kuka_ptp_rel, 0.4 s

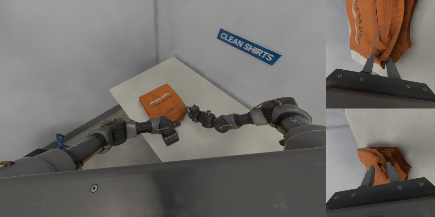R joints 53 41 -121 90 31 -27 -17, 546 -218 98, 74 38 -56, -49 -27 -83, 33. L joints 41 -6 -92 74 -69 -95 -97, 452 -20 98, 72 19 -67, -65 -18 -74, 33. Torso joints 943. Base. Head -5 58. Camera 119 -6 824, 53 -5 -85, -9 -100 0

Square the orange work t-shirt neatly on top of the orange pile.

R: PTP_REL {A1 -0.89, A2 1.15, A3 -0.51, A4 1.83, A5 2.06, A6 -0.78, A7 -1.62}
L: PTP_REL {A1 -1.84, A2 -0.25, A3 0.65, A4 0.83, A5 1.41, A6 -2.64, A7 -1.67}
